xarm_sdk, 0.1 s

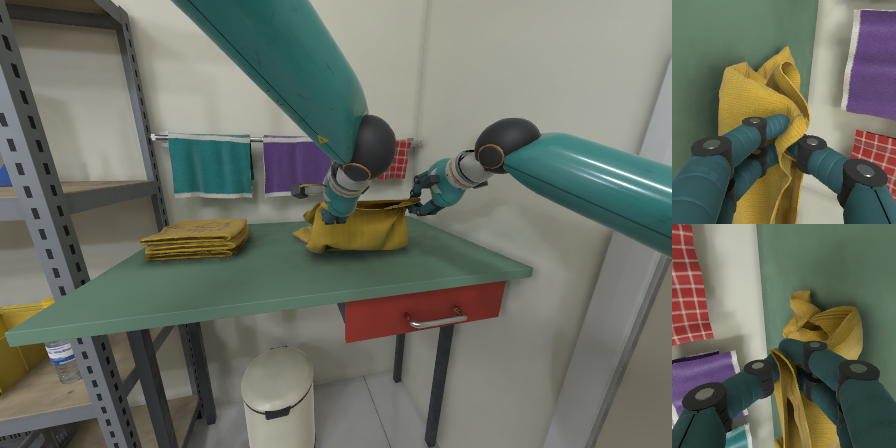R 690 -288 1000, 89 5 -46, -46 -3 -89, 0, tips 0 -5 145, 12 4 147, -12 6 147. L 675 -86 991, 88 5 -47, 47 3 88, 0, tips 0 7 146, 12 -4 148, -12 -3 148. Base. Head -10 15. Camera 200 -16 1086, 95 -17 -26, -17 -98 0
right.set_servo_cartesian([689.7, -288.2, 999.5, -117.4, -0.4, -86.6])
right.set_gripper_position(0)
right.move_thumb(0.0, -5.0, 145.3)
right.move_index(11.5, 4.2, 147.2)
right.move_middle(-11.5, 5.9, 147.3)
left.set_servo_cartesian([675.4, -86.2, 990.7, 118.3, 0.1, 93.1])
left.set_gripper_position(0)
left.move_thumb(0.0, 7.2, 146.1)
left.move_index(11.5, -3.7, 147.7)
left.move_middle(-11.5, -2.9, 147.5)
base.move(0.0, 0.0, 0.0)
head.move(-10.0, 15.0)

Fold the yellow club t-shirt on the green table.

right.set_servo_cartesian([676.5, -289.6, 987.5, -117.4, -0.4, -86.5])
right.move_thumb(0.0, 17.9, 131.9)
right.move_index(11.5, -14.8, 136.9)
right.move_middle(-11.5, -13.2, 137.0)
left.set_servo_cartesian([662.9, -87.8, 979.3, 118.2, 0.0, 93.1])
left.move_thumb(0.0, -17.4, 131.9)
left.move_index(11.5, 17.0, 136.8)
left.move_middle(-11.5, 16.3, 137.3)
base.move(-0.2, 0.0, 0.0)
head.move(-10.0, 14.9)
